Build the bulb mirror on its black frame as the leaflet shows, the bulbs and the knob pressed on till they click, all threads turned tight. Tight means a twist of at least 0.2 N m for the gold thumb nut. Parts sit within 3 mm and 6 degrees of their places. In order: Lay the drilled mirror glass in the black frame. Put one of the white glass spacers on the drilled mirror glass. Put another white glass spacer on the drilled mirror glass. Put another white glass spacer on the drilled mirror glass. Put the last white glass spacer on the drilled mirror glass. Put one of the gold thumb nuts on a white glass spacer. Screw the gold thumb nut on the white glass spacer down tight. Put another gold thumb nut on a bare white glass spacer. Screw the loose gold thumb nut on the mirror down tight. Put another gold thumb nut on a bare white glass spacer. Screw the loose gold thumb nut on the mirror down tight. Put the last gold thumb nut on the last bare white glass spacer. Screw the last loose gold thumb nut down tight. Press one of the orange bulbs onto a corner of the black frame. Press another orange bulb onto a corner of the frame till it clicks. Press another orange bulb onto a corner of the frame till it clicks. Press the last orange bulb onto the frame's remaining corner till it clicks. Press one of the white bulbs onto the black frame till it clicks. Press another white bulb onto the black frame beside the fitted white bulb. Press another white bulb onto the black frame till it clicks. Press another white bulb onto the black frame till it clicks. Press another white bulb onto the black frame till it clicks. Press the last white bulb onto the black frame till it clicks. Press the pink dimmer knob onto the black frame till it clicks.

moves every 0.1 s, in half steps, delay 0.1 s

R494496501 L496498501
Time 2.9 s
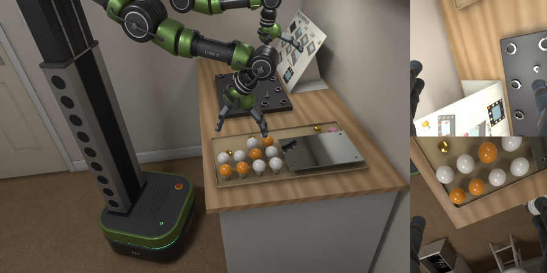C538 R512651443500600500596500472126t500425646i512574647m488574647e451564464 L564642549546588487416548524126t500575645i512426647m488426647e470580577

L500492500499504496500
L502482500497510492500
R494496503 L506458499495522483500
L510434498493536473500
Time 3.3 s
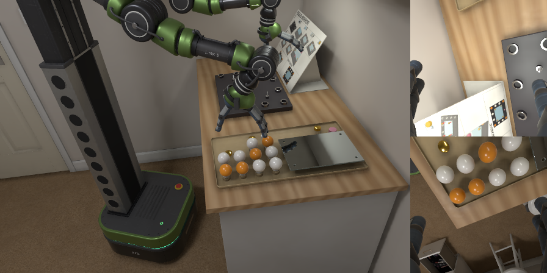C538 R512651443500600500596500472126t500425646i512574647m488574647e451564464 L565640549548586483419551528126t500575645i512426647m488426647e469581577

L506404499493552463500
L498380502496564454500
L483368507500570451500
L470370513505566450500
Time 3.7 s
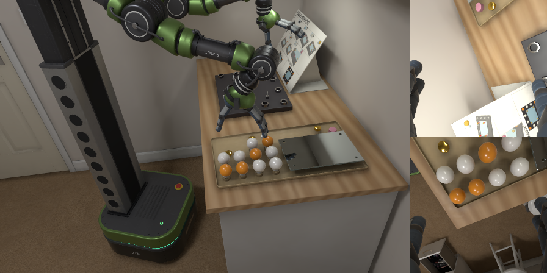C538 R512651443500600500596500472126t500425646i512574647m488574647e451564464 L566623548558573464443567548126t500575645i512426647m488426647e461588581

L466390514507554458500
L468418512507540468500
L477448508505526481500
hold
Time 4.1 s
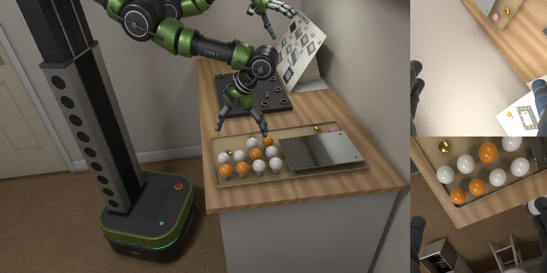C538 R512650443500600500596500472126t500425646i512574647m488574647e452564464 L562609550560564452469574560126t500575645i512426647m488426647e455592584

hold
hold
hold
hold
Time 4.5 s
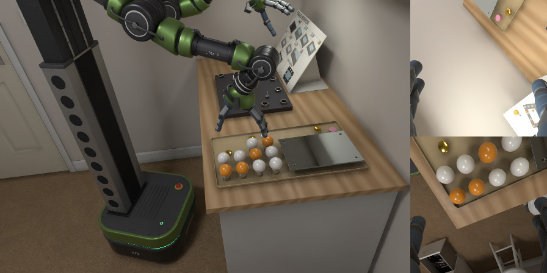C538 R512651443500600500596500472126t500425646i512574647m488574647e452564464 L561607550560563450474574562126t500575645i512426647m488426647e454592585

hold
hold
L496496501
hold
L496496501
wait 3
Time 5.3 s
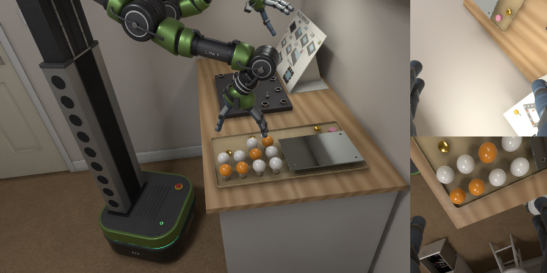C538 R512651443500600500596500472126t500425646i512574647m488574647e452564464 L561607550560563450474574562126t500575645i512426647m488426647e454592585

B502495502
B504488505
B507480508
B510473511
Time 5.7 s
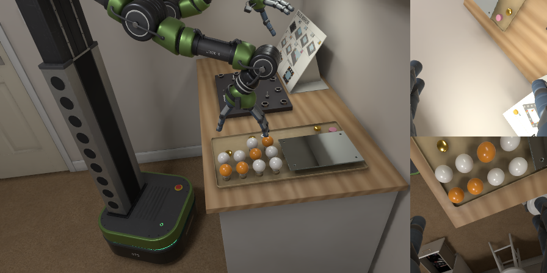C538 R513650442500600500596500473126t500425646i512574647m488574647e452564462 L561607550560563451473574561126t500575645i512426647m488426647e454592583

B514465514
B516458517
B518453519
B520448521
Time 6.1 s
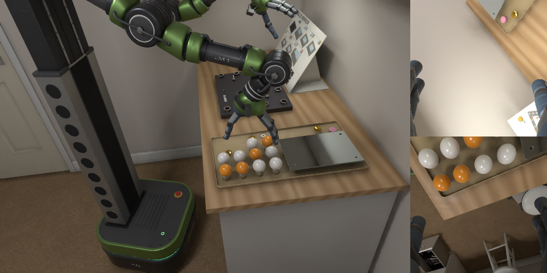C538 R520650429500600500598500478126t500425646i512574647m488574647e459564446 L562607538563563454470574560126t500575645i512426647m488426647e454592566

B523443523
B524439525
B525437527
B526435527
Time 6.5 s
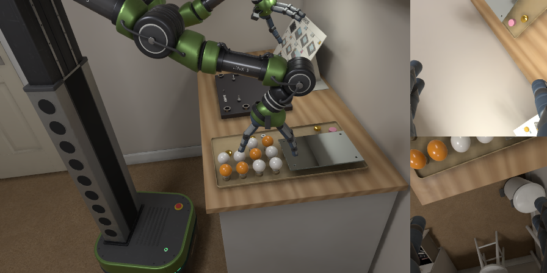C538 R532650413500600500599500485126t500425646i512574647m488574647e469564425 L565607525566563459466574558126t500575645i512426647m488426647e455592544

B526434527
B526433527
B526434527
B525437526
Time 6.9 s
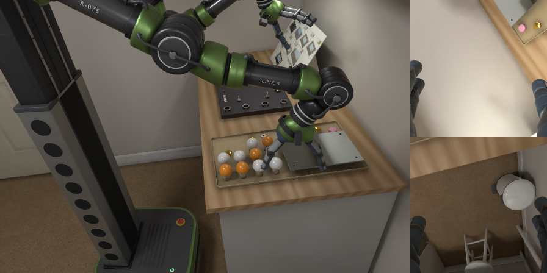C538 R544651397500600500600500493126t500425646i512574647m488574647e479564408 L569607512569563464462574555126t500575645i512426647m488426647e457592526

B523440525
B522443523
B520448521
B518454519
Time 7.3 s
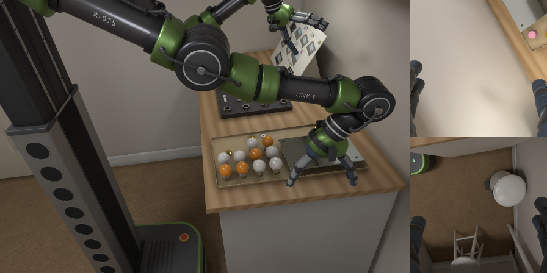C538 R559651380500600500600500501126t500425646i512574647m488574647e495564384 L575607497572563470457574552126t500575645i512426647m488426647e462592500

B516460517
B513466514
B510473511
B507481508
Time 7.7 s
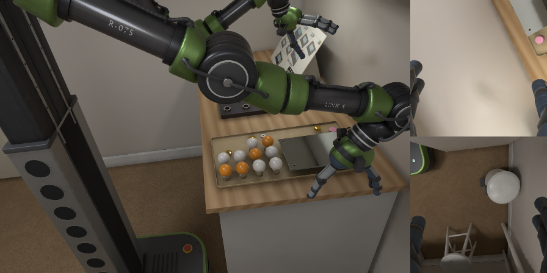C538 R567651372500600500600500505126t500425646i512574647m488574647e503564373 L579607489573563473455574550126t500575645i512426647m488426647e466593488

B505489505
hold
B500499500
B500499500
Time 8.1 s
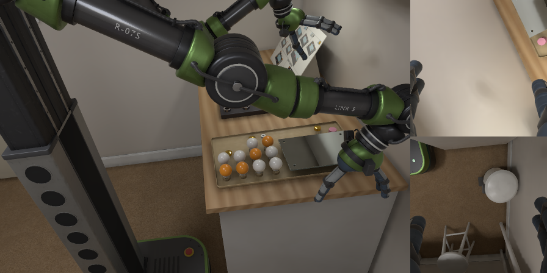C538 R569651371500600500600500506126t500425646i512574647m488574647e505564371 L579607489573563473455574550126t500575645i512426647m488426647e467593485

B501497501
B501496502
B501496502
B502495502
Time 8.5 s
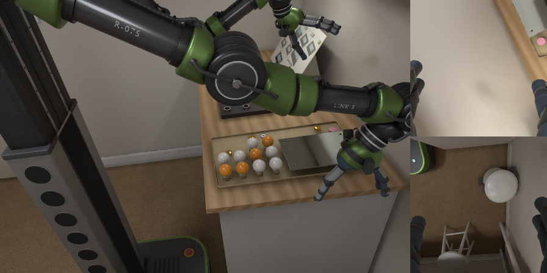C538 R570651371500600500600500506126t500425646i512574647m488574647e506564370 L579607488573563474454574549126t500575645i512426647m488426647e467592484

B502494502
B502494503
B503493503
B503492503
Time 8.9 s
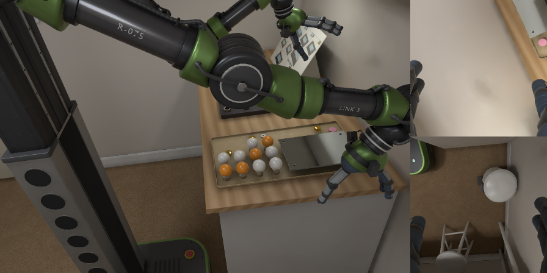C538 R571650370500600500600500507126t500425646i512574647m488574647e507564368 L580607487573563474454574549126t500575645i512426647m488426647e468592482

B503492503
B503492503
B504491504
B504490504
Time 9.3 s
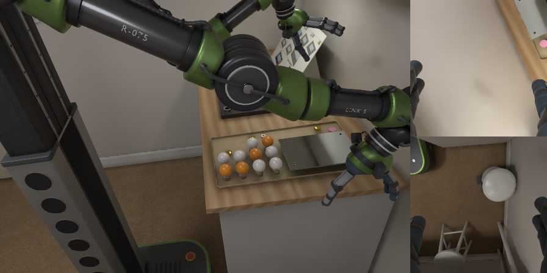C538 R573651368500600500600500508126t500425646i512574647m488574647e510564366 L581607485574563475454574549126t500575645i512426647m488426647e469592479

B503490504
B503490504
B504490504
B504490504
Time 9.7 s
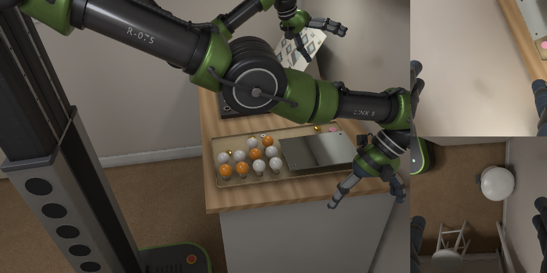C538 R576651366500600500600500509126t500425646i512574647m488574647e511564364 L582607483574563476453574548126t500575645i512426647m488426647e469592477

B504490504
B504490504
B504490504
B503490504
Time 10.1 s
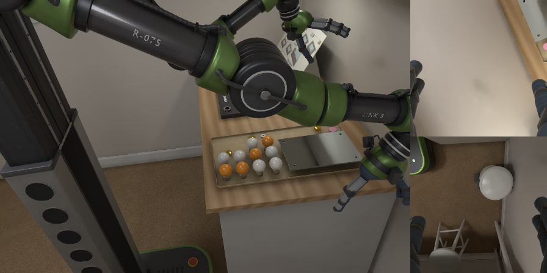C538 R578651364500600500599500510126t500425646i512574647m488574647e514564361 L583607481574563477452574548126t500575645i512426647m488426647e471592473

B503491504
B503491504
B503491504
B503492503
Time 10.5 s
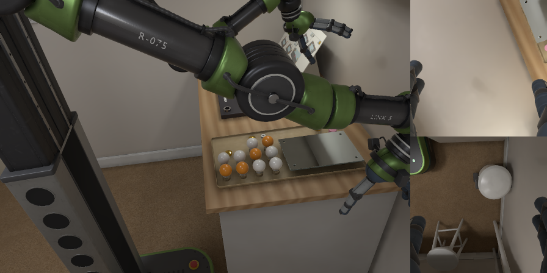C538 R580651362500600500599500512126t500425646i512574647m488574647e516564358 L584607479575563477452574547126t500575645i512426647m488426647e472592470

B503493503
B503494503
B502494502
B502495502
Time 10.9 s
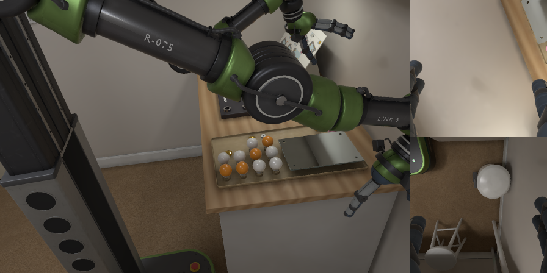C538 R583651360500600500599500512126t500425646i512574647m488574647e519564356 L585607478575563478451574547126t500575645i512426647m488426647e473592467

B501495502
B501496501
B501497501
hold
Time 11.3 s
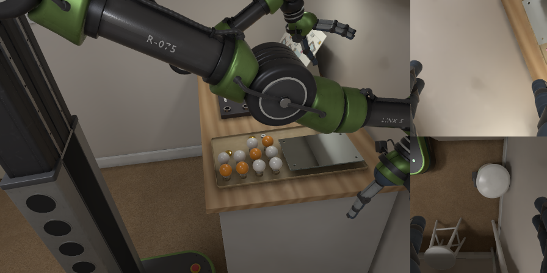C538 R583651359500600500599500513126t500425646i512574647m488574647e520564354 L585607477575563479451574546126t500575645i512426647m488426647e473592465

hold
hold
hold
hold
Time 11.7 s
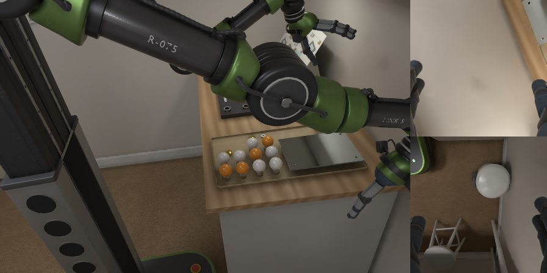C538 R584651359500600500599500513126t500425646i512574647m488574647e520564354 L585607477575563479451574546126t500575645i512426647m488426647e474592465

hold
hold
hold
hold
hold
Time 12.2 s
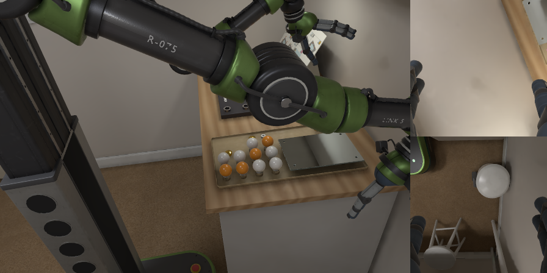C538 R584651359500600500599500513126t500425646i512574647m488574647e520564354 L585607477575563479451574546126t500575645i512426647m488426647e474592465

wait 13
R494502499e506496501 L498504500
R494512499e506506501 L498514500e504512501
R494524499e506518501 L498526500e504526501
R494536499e506532501 L498538500e504538501
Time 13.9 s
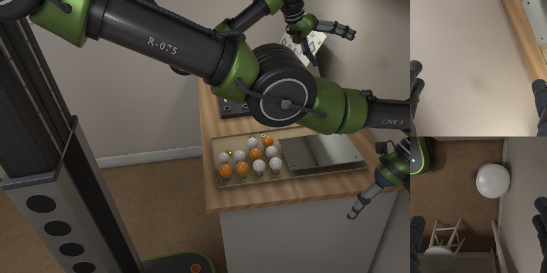C538 R583652359500600500599500513126t500425646i512574647m488574647e520565354 L585608477575563479451574546126t500575645i512426647m488426647e474593465

R496548501e510534500 L498550500e502548500
R496560501e518528502 L498562500e500554500
R496564501e524520502 L496566499e500558500
R494562499e518530502 L496562499e502558500
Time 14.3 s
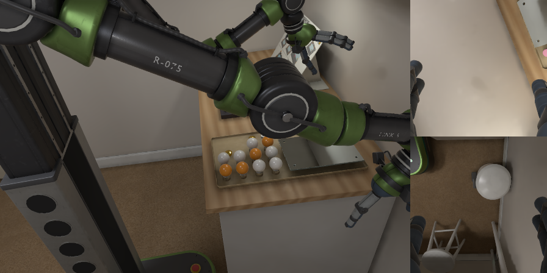C538 R584662359500600500599500513126t500425646i512574647m488574647e522571354 L585618477575563479451574546126t500575645i512426647m488426647e473602465

R494556499e508544500 L496558499e504556501
R494554499e504550501 L498556500e504556501
R492554498e504552501 L498556500e504556501
R492552500e502554500 L498554500e506554501
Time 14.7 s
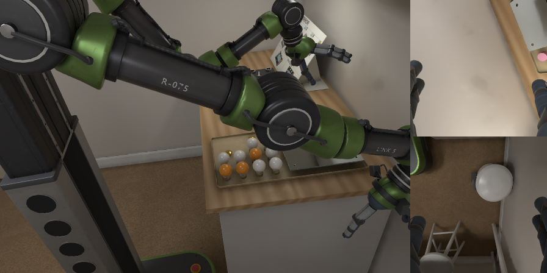C538 R584671359500600500599500513126t500425646i512574647m488574647e522579354 L585628477575563479451574546126t500575645i512426647m488426647e473612465

R494554501e506546501 L498556501e504554501
R494552501e502554500 L498554501e504554501
R494554499e506548501 L498556501e504556501
R494552499e500558500 L498554500e504556501
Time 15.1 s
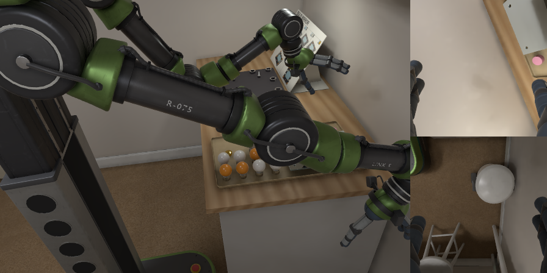C538 R584680359500600500599500513126t500425646i512574647m488574647e522588354 L585637477575563479451574546126t500575645i512426647m488426647e473621465

R494554499e502556500 L498554500e504556501
R494554499e502558500 L498556500e504556501
R494558501e506548501 L498560500e504558501
R494556501e504552501 L498558500e504558501
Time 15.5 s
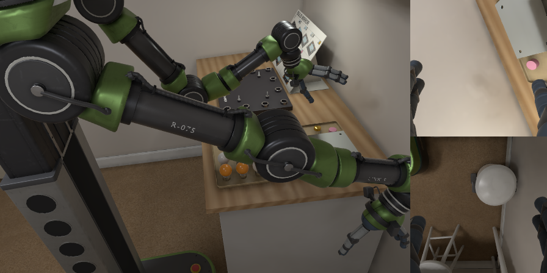C538 R584688359500600500599500513126t500425646i512574647m488574647e522595354 L585644477575563479451574546126t500575645i512426647m488426647e473627465

R494556501e506552501 L496558499e502558500
R494554499e502554500 L496558499e504558501
R492556498e502554500 L496558499e504558501
R494554499e500556500 L498556500e504556501
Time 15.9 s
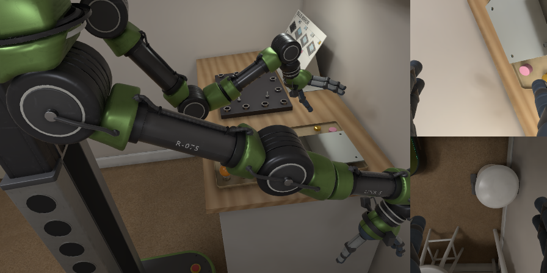C538 R584698359500600500599500513126t500425646i512574647m488574647e523604355 L585654477575563479451574546126t500575645i512426647m488426647e473637465

R494552499e500560500 L498554500e504556501
R494548501e492570500 L498550500e506556501
R494540501e488576499 L498542500e508552502
R494528501e490556500 L498530500e508538502
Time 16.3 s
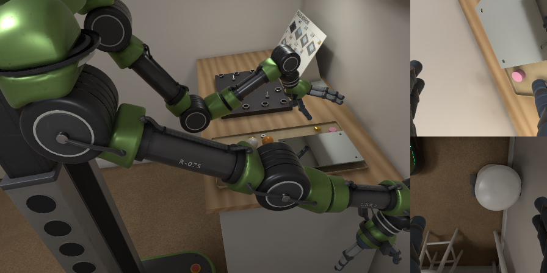C538 R583707359500600500599500513126t500425646i512574647m488574647e521618354 L585664477575563479451574546126t500575645i512426647m488426647e473648465

Re496530499
R494506499
hold
hold
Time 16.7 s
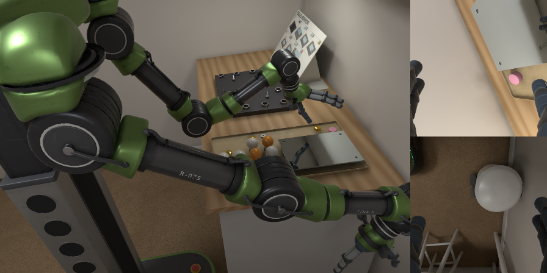C538 R584709359500600500599500513126t500425646i512574647m488574647e520622354 L585665477575563479451574546126t500575645i512426647m488426647e474651466

hold
E501500
E516496
E545490
E579482
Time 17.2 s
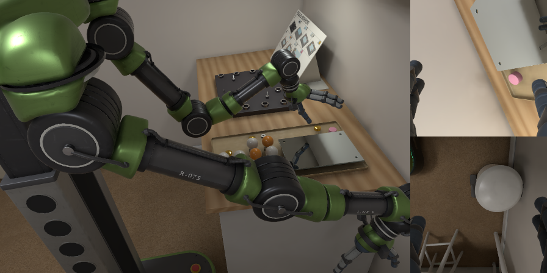C538 R583709359500600500599500513126t500425646i512574647m488574647e520622354 L585666477575563479451574546126t500575645i512426647m488426647e474651466

E603477
E610475
E596478
E565485
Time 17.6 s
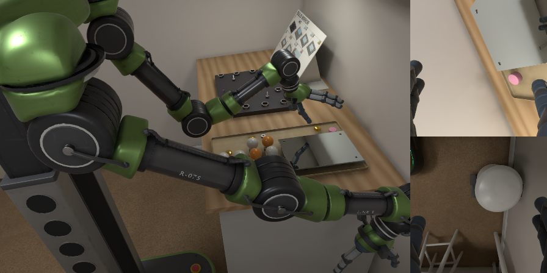C538 R583709359500600500599500513126t500425646i512574647m488574647e520622354 L585666477575563479451574546126t500575645i512426647m488426647e474651466

hold
hold
hold
hold
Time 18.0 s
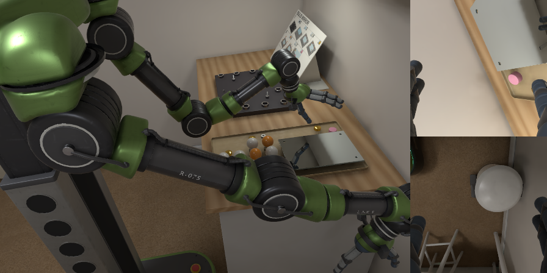C538 R583709359500600500599500513126t500425646i512574647m488574647e520622354 L585666477575563479451574546126t500575645i512426647m488426647e474651466

hold
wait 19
R499496511505494496500t500502500i500498500m500498500 L504498499503500500500t500497500i500503500m500503500
R505494524509486492500t500511500i500489500m500489500 L513498500504500502500t500489500i500511500m500511500
R516488552517470486500t500512500i500488500m500488500 L528496499508502503500t500488500i500512500m500512500
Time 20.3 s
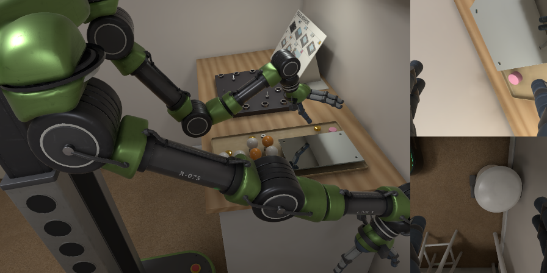C538 R584709361501600502599499515125t500428646i512570647m488570647e519624355 L586666477575563479451573547124t500571646i512430647m488430647e474651465

R528478581523454478500t500511499i500489499m500489499 L544496499512506505500t500489500i500511500m500511500
R537464610528436471500t500510499i500490499m500490499 L556496497515512511500t500489500i500511500m500511500
R540446632528422468500t500511500i500489500m500489500 L556498494516520515500t500489500i500511500m500511500
R532434644527414466500t500512500i500488500m500488500 L541500496513530521500t500489500i500511500m500511500
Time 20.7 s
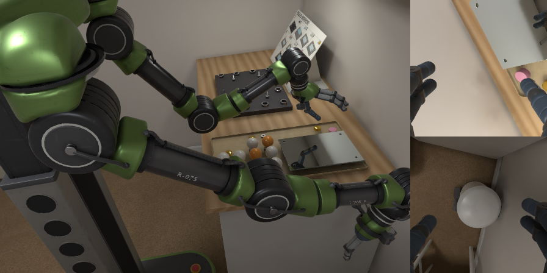C538 R589706373510598515591485538099t500441645i512557646m488557646e516627358 L593666477571567480450569553099t500559646i512443647m488443647e480647465

R524422651522408468500t500513500i500487500m500487500 L521504497507540523500t500489500i500511500m500511500
R507420652518406469500t500512500i500488500m500488500 L498508504498544525500t500489500i500511500m500511500
R493418654515406471500t500512500i500488500m500488500 L478514508493546525500t500489500i500511500m500511500
R473422655513404475500t500512500i500488500m500488500 L465520514491548526500t500489500i500511500m500511500
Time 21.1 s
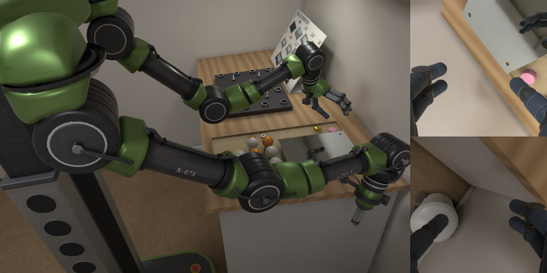C538 R593693400515593535553463576067t500457645i512541647m488541647e511630369 L596667476555577467455560566069t500544646i512457647m488457647e491639468

R456428654513402481500t500504500i500497500m500497500 L460528518489548528500t500493500i500506500m500506500
R437438650511400485500t500515497i500488498m500488498 L464538523492542528500t500491498i500507499m500507499
R423450643512400490500t500503500i500498500m500498500 L470548523497536527500t500497500i500503500m500503500
R416466626512406495500t500515497i500488498m500488498 L479548521504528523500t500492499i500507499m500507499
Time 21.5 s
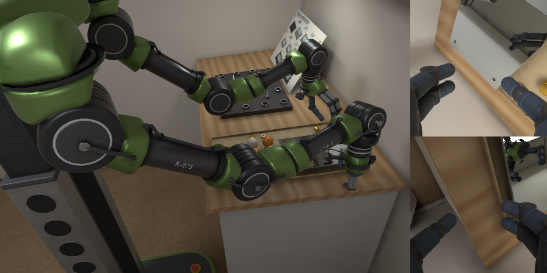C538 R585683425501589545504455589044t500470644i512531646m488531646e507631378 L590673479533581452463558573051t500534645i512465646m488466646e495634473

R416480607510416499500t500497501i500501501m500501501 L487544516509520519500t500480495i500516497m500516497
R428490578508434501500 L494532511509512513500t500494499i500505499m500505499
R447494551507454502500 L497522505508506509500t500505501i500498501m500497501
R468498527504474502500
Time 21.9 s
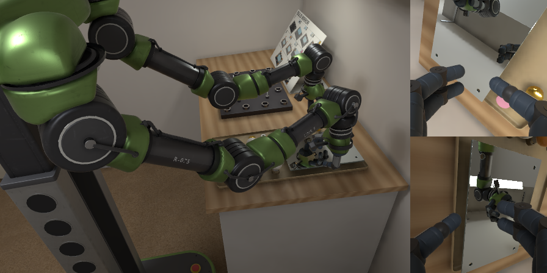C538 R574680439484587546472451583045t500469645i512531646m488531646e504632383 L588679482522585453465552578031t500523643i512475645m488475645e498631474

R482498513 L499504498504502502500i500495501m500495501
hold
hold
hold
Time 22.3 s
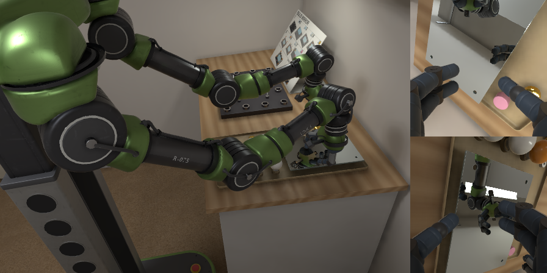C538 R571680441480587546465450580048t500467645i512532647m488532647e502632384 L588681482520587454466550579047t500533645i512469647m488468647e499630473

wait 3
R498496494
L499498496
hold
R497498497
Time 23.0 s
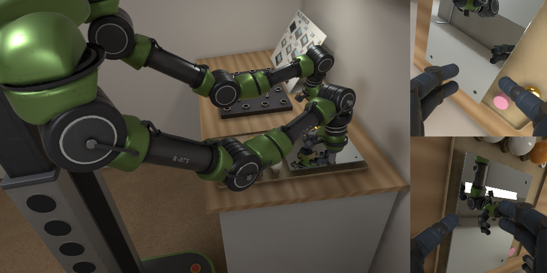C538 R571680441480587546465450580048t500467645i512532647m488532647e502632384 L588681482520587454466550579047t500533645i512468646m488468647e499630473

hold
hold
R500510500 L499508498
R503524500502498499500 L497520500
R503534500 L498530501
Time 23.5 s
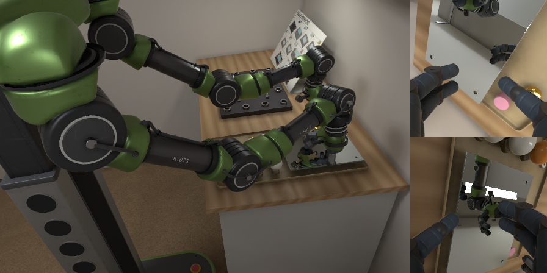C538 R571681441480587546465450580048t500467645i512532647m488532647e502632384 L588681482520587454466550579047t500533645i512468646m488468647e499630473

R504538502 L500536500500498500500
R503538500 L500536500
R504538502 L499536498
R503534503 L498532494
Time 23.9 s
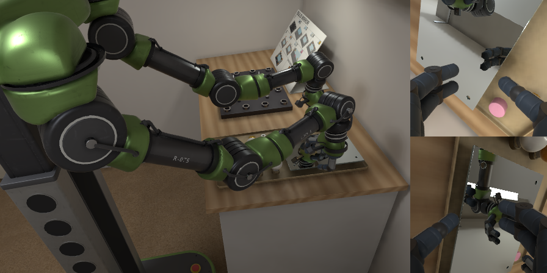C538 R572687442480587546465450579048t500467645i512532647m488532647e503632384 L589687482520587454465550579047t500533645i512468646m488468647e499629473

R499530508 L498528489
R498524513 L498522483
R496518517 L499518480
R496514517 L500514479
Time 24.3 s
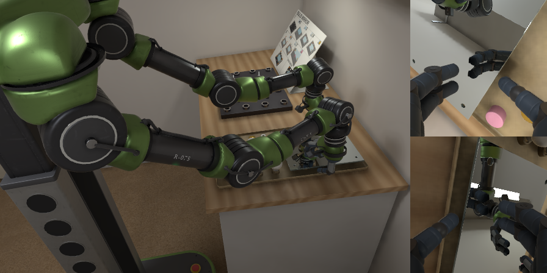C538 R572692444480587546465450579048t500467645i512532647m488532647e504630386 L589692480520587454465550579047t500533645i512468646m488468647e499630473

R496510517 L499510480
R496508514 L498508483
R498506510t500503500i500497500m500497500 L498506486t500497500i500503500m500503500
L498504491
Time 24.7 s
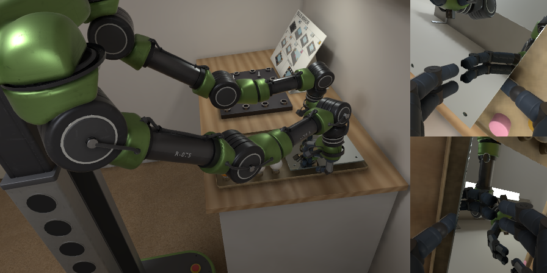C538 R572694446480587546465450579048t500467645i512532647m488532647e504628387 L589694478520587454465550579047t500533645i512468646m488468647e499630472

R500500497i500497500m500497500 L496500498
R500500494t500500501i500499500m500499500 L494498502i500501500m500501500
R502498490t500503499i500498499m500498499 L494498505t500495499i500504499m500504499
R501500489t500508499i500494499m500494499 L494498505t500491498i500506499m500506499
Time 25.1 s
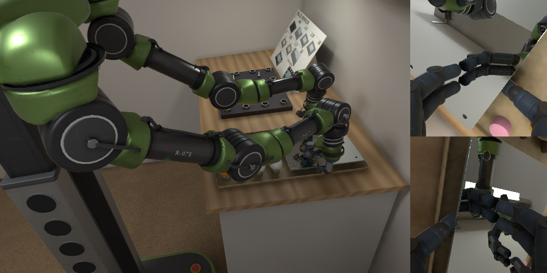C538 R572695446480587546465450579042t500469646i512529647m488529647e505628387 L589694478521587454465550579041t500530645i512471646m488471646e499630472

R501498489t500512497i500491498m500491498 L494500505t500497500i500503500m500503500
L495498504t500502501i500504501m500504501
Rt500509498i500492499m500492499 Lt500500501i500500501m500500501
L496498501501500502500t500495499i500503499m500503499
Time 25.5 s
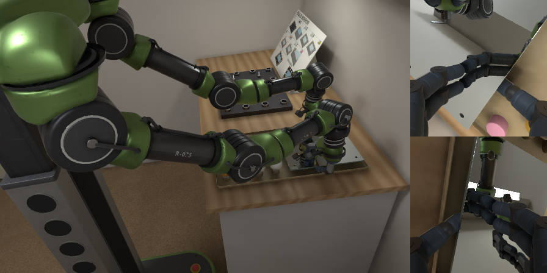C538 R573695445480586546465449579031t500476644i512524645m488524645e505628387 L588694479521586454465550579035t500527645i512475647m488475647e498630472

Rt500508498i500493499 Li500503499
Lt500494499i500504499m500504499
L497498497t500495499
L497498497500500500500t500494498i500505499m500505499
Lt500493498i500506499m500506499
